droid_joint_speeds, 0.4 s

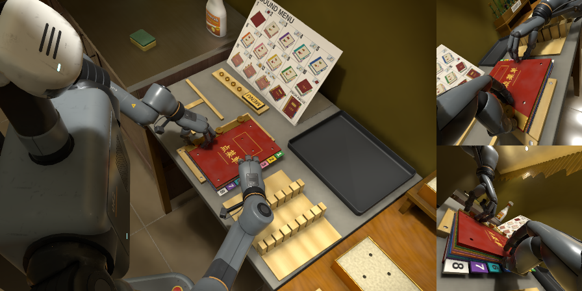R joints 29 3 -67 54 -37 26 58, 424 260 42, 7 64 -77, 8 76 64, 12, tips 17 33 123, 25 61 125, 6 61 124, -14 61 121. L joints -57 65 -4 127 10 -21 43, 289 382 51, 0 -1 -100, -99 12 0, 36, tips 10 -22 123, 25 -66 123, 6 -82 126, -13 -40 60. Torso joints 801. Base. Camera 261 -395 1042, 8 61 -79, 99 -13 -1

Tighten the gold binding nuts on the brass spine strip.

[0.00, 0.00, 0.00, 0.01, 0.00, 0.00, 0.00, 0.87, -0.002, -0.004, 0.000, 0.000, 0.000, 0.000, 0.000, 0.000, 0.000, 0.000, 0.000, 0.000, 0.00, 0.00, 0.00, 0.00, 0.00, 0.00, 0.00, 0.76, -0.001, 0.004, 0.000, 0.001, 0.000, -0.001, 0.000, -0.001, -0.001, 0.000, -0.003, 0.003, 0.000, 0.000, 0.000, 0.000]
